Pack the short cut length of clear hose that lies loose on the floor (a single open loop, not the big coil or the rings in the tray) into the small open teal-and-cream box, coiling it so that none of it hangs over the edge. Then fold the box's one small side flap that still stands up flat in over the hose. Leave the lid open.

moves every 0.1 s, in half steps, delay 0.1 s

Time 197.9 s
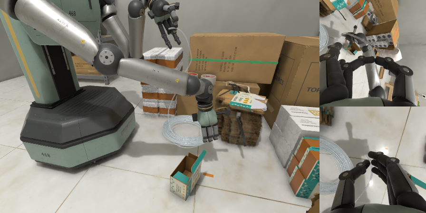C527 R550614392521598494499495400001t500484645i523499646m500503648r477502646e457525380 L513506424550557436505423436000t500513630i523422645m500498632r477422645e460546491

hold
R500490500e504490503 L497490499e499494498
R500476500e504476503 L497476499e499480498
R498460501e501462502 L498460501e501464497
R497450499e500458500 L498450501e504454498
R497444499e499458498 L497444499e510452497
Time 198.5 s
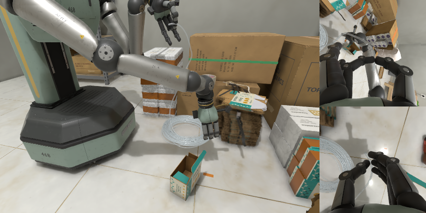C527 R550609392521598494499495400001t500484645i523499646m500503648r477502646e457521380 L512501424551557436505423436000t500513630i523422645m500498632r477422645e460542491

R498448501e500458500 L499450498e505454497
R497454499e504454503 L500456500e499458498
R498460501e505454504 L498460501e495460498
R500464500e506452506 L498464501e490464498
R498478501e506460508 L497478499e487476498
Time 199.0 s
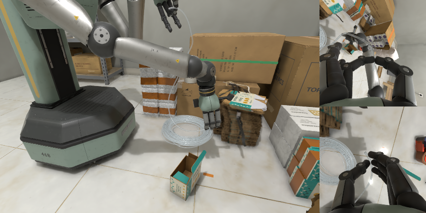C527 R550596392521598494499495400001t500484645i523499646m500503648r477502646e456507379 L513487424551557436505423436000t500513630i523422645m500498632r477422645e461527491

hold
hold
L500498500
hold
hold
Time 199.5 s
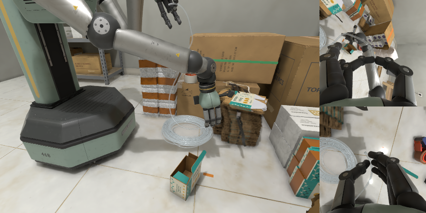C527 R550594392521598494499495400001t500484645i523499646m500503648r477502646e457505380 L512486424550557436505423436000t500513630i523422645m500498632r477422645e460526491

hold
hold
R494476501487494493500 L501512497505502493500
R488454504472490485500 L504528495512506485500
R482448509468486483500t500505498i500499500 L506534494517510480500
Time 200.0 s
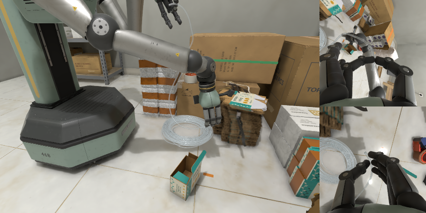C527 R550592392523597491500491400001t500484645i523499646m500503648r477502646e455507378 L513487424551557436503424435000t500513630i523422645m500498632r477422645e459527491

R482450509472484485500r500499500 L510532493518510479500
R482454505475482486500t500506498m500495498 L511530492521512475500t500491494m500513490
R481454503476480488500t500507498i500499500 L511530492523516474500
R480456501478478489500t500508497i500498499m500494497r500498499 L512528489524516473500t500490494m500515489
R482456500479478491500t500508497m500493497 L514526488527516474500t500488492m500517487
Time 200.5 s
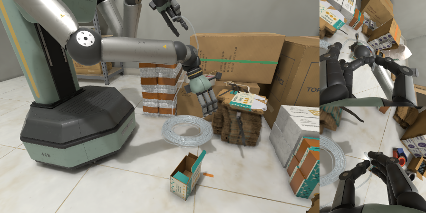C527 R545578393541587471514462408000t500485645i523498646m500503648r477502646e445514365 L516497422557557441478441422000t500513630i523422645m500498632r477422645e448531490

R481458499482476491500 L514524488529520473500t500487491m500519485
R481460499486474494500 L517522489531522472500t500486490m500521483
R479462495487472493500 L518522486534524471500t500484489m500523481
R480464492489470492500t500507497 L520520483540526470500
R476464490494466492500t500506498m500494498r500500501e480480432 L525516478549532469500
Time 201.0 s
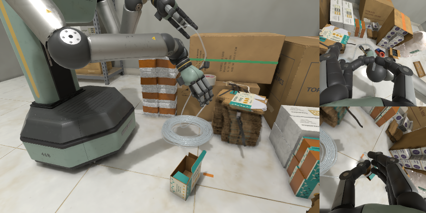C527 R539567393555578470532448421000t500486645i523497645m500503648r477500645e441512351 L521504418561558446449476417000t500513630i523422645m500498632r477422645e444532487

R475464486495462491500t500507497m500494497 L528514476557536470500
R471466484494458489500t500506498 L529514473562542472500
R470468482493456488500t500507497m500493497r500499500 L530514471567546473500
R472470481493458488500t500508497r500499499 L529512469567550476500
R469470480492458489500 L529512469567554478500
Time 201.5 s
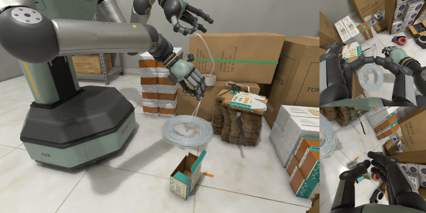C527 R532558389570570489552439441000t500486645i523497645m500504648r477500646e433500328 L530509411560569460423536447000t500513630i523422645m500498632r477422645e461525489

R469470480491458487500 L526514468564556480500
R473470478488458486500 L524514469561556479500
R476474481484460491500 L518516475553554481500
R478474480480464492500e473458462 L516518478548554484500
R481474481478468493500t500505498i500499500m500494498r500501501 L511518483541552483500
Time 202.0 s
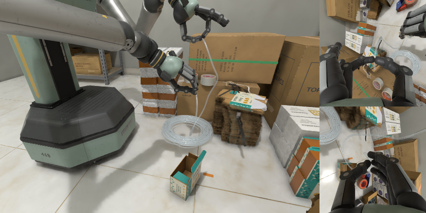C527 R525550384577563510563427472000t500487645i523497645m500504648r477499645e423487313 L536514403557577472424563519000t500513630i523422645m500497632r477422645e466521482

R482476483478468496500t500503499i500501501m500495498r500502501 L507518483534550482500
R482476483478468496500 L505520484532548483500
R483474482477468494500 L505522484531548481500
R483476482475470495500m500494498 L506520486528548481500
R483476482475470495500 L504522486527548479500
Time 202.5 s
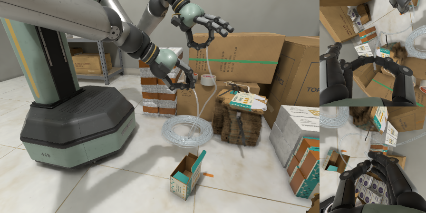C527 R520544379576562519562422508000t500486645i523498646m500504648r477501646e417478307 L539520398557577471457558569000t500513630i523422645m500497632r477422645e463522480

R482478483476468497500 L501522486526548477500
R482478483476468497500 L502522487525546478500
R484478483476468497500 L502522487522544477500
R483480482474468498500 L501522488520544474500
R483480482474468498500 L499522489519544472500
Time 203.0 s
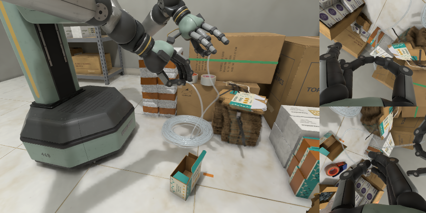C527 R515538374571565526551426544000t500486645i523498646m500503648r477501646e411471303 L540526393559572463504543590000t500513630i523422645m500497632r477422645e462524485

R484480483474468498500e491472491 L499522489516542471500
R485480481475468500500e494470494 L499522489514540470500e513496550
R483482482473466501500e497472495 L497524490513540468500
R485484481472466503500 L497524490509538466500t500486490i500501501m500521483r500501501
R486482482473466505500 L496524493506536465500t500485490m500522482
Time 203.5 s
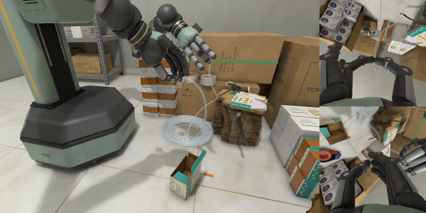C527 R511534369563571530532440574000t500486645i523498646m500503648r477501646e409463301 L539533390562560450549521585000t500513630i523422645m500497632r477422645e467522500

R486482482474464507500 L494524494504534461500t500484489m500523480
R488486481475466509500t500505498i500499499m500494497r500499500 L494522494503530462500
R493492490485480506500 L496512497499518478500
Rt500506497m500493497 L498504501498506492500t500486490m500521483
R500498500498500501500t500504498m500495497 L498498501499502498500t500489493i500501500m500516488r500501500
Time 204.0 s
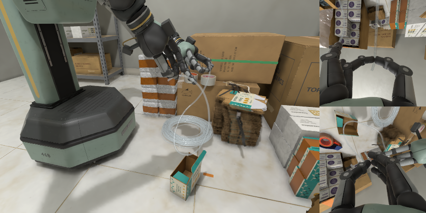C527 R508531365551580531513457589000t500486645i523498646m500503648r477501646e411459301 L538538388563544436571502571000t500513630i523423646m500497632r477423645e471518510

Ri500501500 Lt500492495m500513491
Rm500495498r500501500
R498496501500500500500 Li500499500
Lr500499500
hold
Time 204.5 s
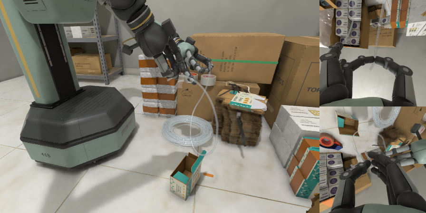C527 R508531365551581531513458590000t500487645i523498645m500504648r477501646e411459301 L538538388563544436571502570000t500513630i523424646m500497633r477424646e471518510

hold
Li500500499
hold
hold
Li500499500
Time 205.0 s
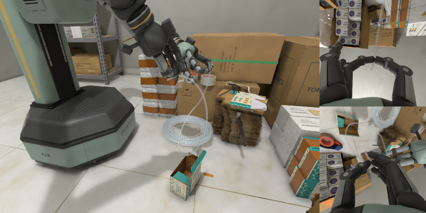C527 R508531365551581531513457590000t500487645i523498645m500504648r477501646e411459301 L538538388563544436571502570000t500513630i523423645m500497633r477423646e471518510

hold
hold
hold
hold
hold
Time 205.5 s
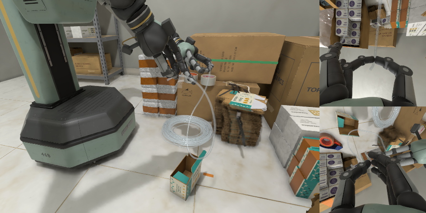C527 R508531365551581531513457590000t500487645i523498645m500504648r477501646e411459301 L538538388563544436571502570000t500513630i523422645m500497633r477423646e471518510

hold
hold
hold
hold
hold
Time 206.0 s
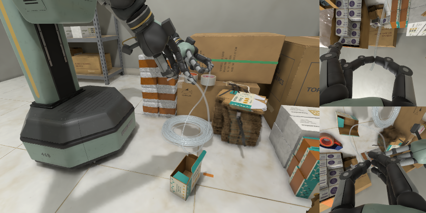C527 R508531365551581531513457590000t500487645i523498645m500504648r477501646e411459301 L538538388563544436571502570000t500513630i523422645m500497633r477423646e471518510

hold
hold
hold
hold
hold
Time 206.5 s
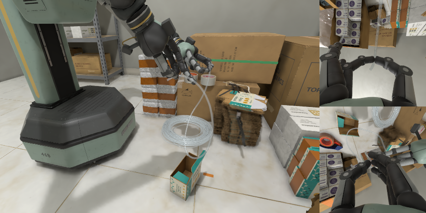C527 R508531365551581531513457590000t500487645i523498645m500504648r477501646e411459301 L538538388563544436571502570000t500513630i523422645m500497633r477423646e471518510

hold
hold
hold
hold
hold
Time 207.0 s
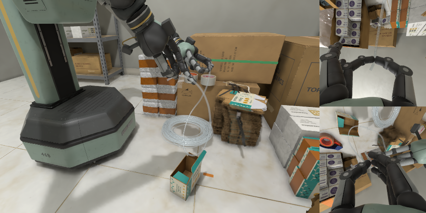C527 R508531365551581531513457590000t500487645i523498645m500504648r477501646e411459301 L538538388563544436571502570000t500513630i523422645m500497633r477423646e471518510

hold
hold
hold
hold
hold
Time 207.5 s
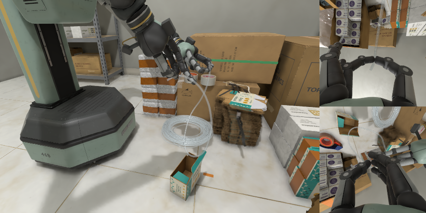C527 R508531365551581531513457590000t500487645i523498645m500504648r477501646e411459301 L538538388563544436571502570000t500513630i523422645m500497633r477423646e471518510

hold
hold
hold
hold
hold
